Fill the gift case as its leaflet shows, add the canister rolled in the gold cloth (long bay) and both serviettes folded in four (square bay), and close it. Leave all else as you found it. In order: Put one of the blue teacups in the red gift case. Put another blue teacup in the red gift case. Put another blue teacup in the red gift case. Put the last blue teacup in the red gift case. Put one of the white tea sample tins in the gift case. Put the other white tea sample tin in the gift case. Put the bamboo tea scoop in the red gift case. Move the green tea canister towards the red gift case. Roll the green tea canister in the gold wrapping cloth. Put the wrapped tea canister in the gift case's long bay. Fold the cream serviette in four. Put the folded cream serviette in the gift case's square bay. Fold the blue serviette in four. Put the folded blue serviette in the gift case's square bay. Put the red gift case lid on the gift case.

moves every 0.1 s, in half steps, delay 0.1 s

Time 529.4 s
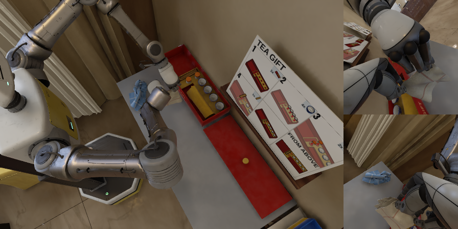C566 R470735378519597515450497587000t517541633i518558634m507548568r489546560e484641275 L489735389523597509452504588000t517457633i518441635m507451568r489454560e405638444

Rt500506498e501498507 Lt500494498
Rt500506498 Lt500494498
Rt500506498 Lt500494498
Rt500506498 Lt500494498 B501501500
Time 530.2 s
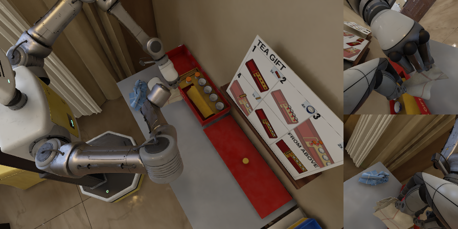C566 R470734383519597515451496587000t517541633i518558634m507548568r489546560e484640281 L489734394523597509452503588000t517457633i518441635m507451568r489454560e405638449

Rt500506498 Lt500494498 B528544500
Rt500506498 Lt500494498 B527542500
Rt500506498 Lt500494498 B522535500
Rt500506498 Lt500494498 B514523500
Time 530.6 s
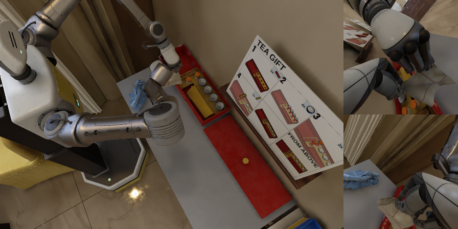C566 R471735408519597514450497587000t517541633i518558634m507548568r489546560e485640302 L491735418523597508452504588000t517457633i518441635m507451568r489454560e406638470

Rt500506498 Lt500494498
Rt500506498 Lt500494498
Rt500506498 Lt500494498
Rt500506498 Lt500494498
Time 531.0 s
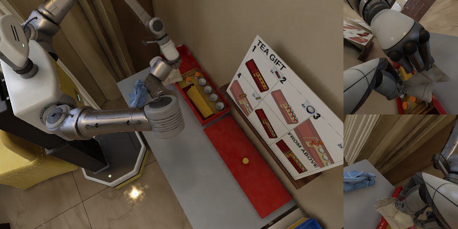C566 R471734410519597515451497587000t517541633i518558634m507548568r489546560e485640308 L490735421523597509452503588000t517457633i518441635m507451568r489454560e407637477

Rt500506498 Lt500494498
Rt500506498 Lt500494498
Rt500506498 Lt500494498
Rt500506498 Lt500494498
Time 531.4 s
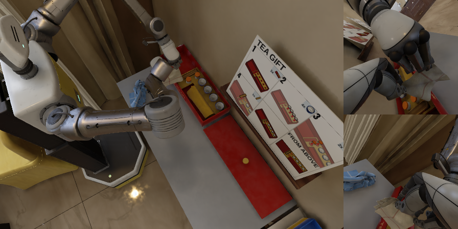C566 R471735411519597515450497587000t517541633i518558634m507548568r489546560e485640309 L491735422523597508452504588000t517457633i518441635m507451568r489454560e407638477

Rt500506498 Lt500494498
Rt500506498 Lt500494498
Rt500506498 Lt500494498
Rt500506498 Lt500494498
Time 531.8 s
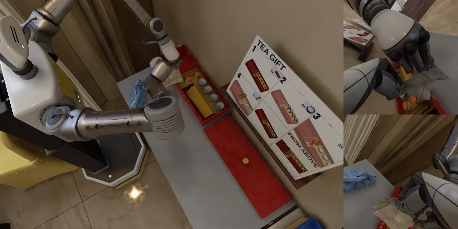C566 R471735411519597515451496587000t517541633i518558634m507548568r489546560e485640308 L490735421523597509452503588000t517457633i518441635m507451568r489454560e407638477

Rt500506498 Lt500494498
Rt500506498 Lt500494498
Rt500506498 Lt500494498
Rt500506498 Lt500494498
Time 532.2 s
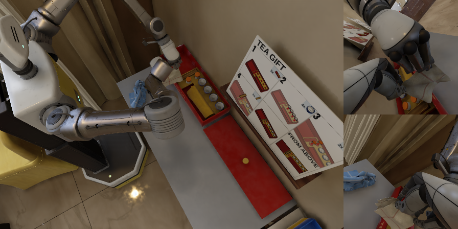C566 R471735411519597515451497587000t517541633i518558634m507548568r489546560e485640308 L490735421523597509452503588000t517457633i518441635m507451568r489454560e407638477

Rt500506498 Lt500494498
Rt500506498 Lt500494498
Rt500506498 Lt500494498
Rt500506498 Lt500494498
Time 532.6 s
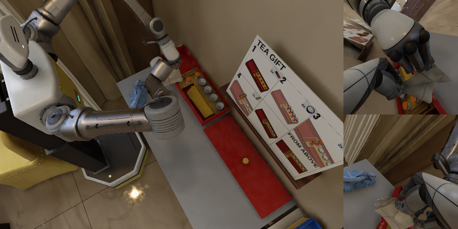C566 R471735411519597515451497587000t517541633i518558634m507548568r489546560e485640308 L490735421523597509452503588000t517457633i518441635m507451568r489454560e407638477

Rt500506498 Lt500494498
Rt500506498 Lt500494498
Rt500506498 Lt500494498
Rt500506498 Lt500494498
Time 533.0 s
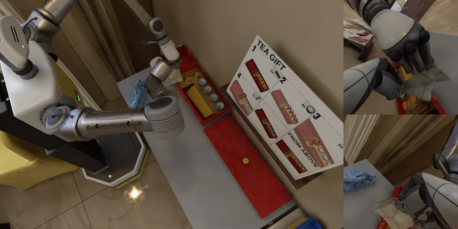C566 R471735411519597515451497587000t517541633i518558634m507548568r489546560e485640308 L490735421523597509452503588000t517457633i518441635m507451568r489454560e407638477

Rt500506498 Lt500494498
Rt500506498 Lt500494498
Rt500506498 Lt500494498
Rt500506498 Lt500494498
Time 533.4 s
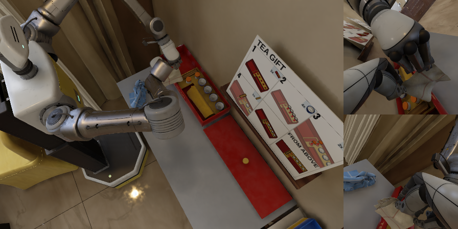C566 R471735411519597515451497587000t517541633i518558634m507548568r489546560e485640308 L490735421523597509452503588000t517457633i518441635m507451568r489454560e407638477

Rt500506498 Lt500494498
R496498507t500506498 L499498506t500494498
R498496520t500506498 L498496520t500494498
R499494534t500506498 L498494536t500494498
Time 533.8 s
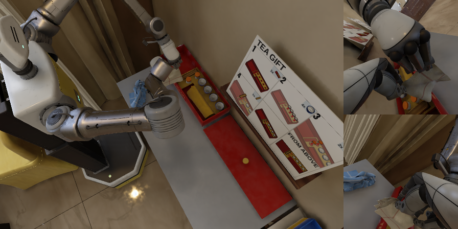C566 R471735412519597515451496587000t517541633i518558634m507548568r489546560e486640309 L491735422523597509452503588000t517457633i518441635m507451568r489454560e406638477

R499494550t500506498 L499492550t500494498
R499494559501500498500t500506498 L499492559t500494498
R499494559t500506498 L500494562501500498500t500494498
R499492559t500508498i501492497 L501494560t500494498
